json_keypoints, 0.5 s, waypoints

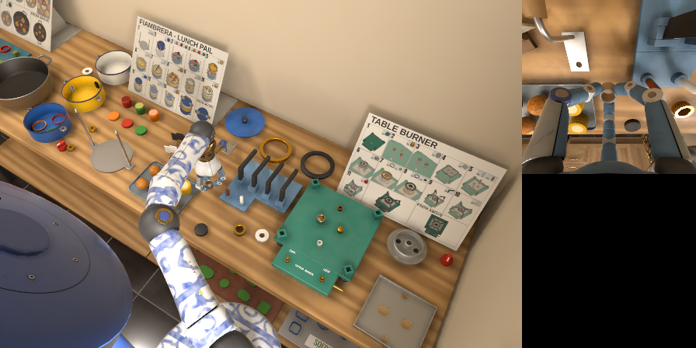R 519 388 913, -1 0 -100, -54 -84 0, 23, tips 0 -20 146, 15 9 145, -18 10 146. Base. Camera -85 -157 2079, 50 29 -81, 50 -86 1
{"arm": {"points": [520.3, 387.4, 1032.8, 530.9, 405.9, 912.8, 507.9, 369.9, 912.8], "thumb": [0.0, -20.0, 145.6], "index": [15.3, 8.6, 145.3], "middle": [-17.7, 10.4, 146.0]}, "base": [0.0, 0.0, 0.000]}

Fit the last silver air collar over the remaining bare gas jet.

{"arm": {"points": [521.6, 385.2, 1056.4, 526.6, 397.9, 936.4, 512.0, 374.5, 936.5], "thumb": [0.0, -16.0, 143.8], "index": [11.4, 6.6, 143.7], "middle": [-11.8, 5.8, 143.2]}, "base": [0.1, -0.2, 0.000]}
